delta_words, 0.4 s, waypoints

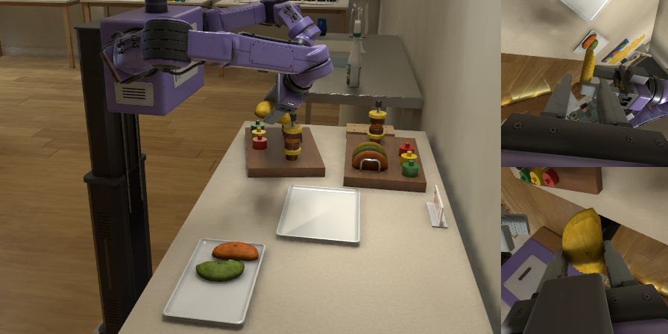R 52 411 1359, -42 69 59, -3 64 -77, 54. L 97 380 1445, -27 56 -79, 43 -66 -61, 38. Base. Camera 649, 0 39 92, 100 -1 0

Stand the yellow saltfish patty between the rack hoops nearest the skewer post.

R right 6 up 4 away 17 tipaway 2 tipleft 1 close 2 L left 1 near 1 B500500500
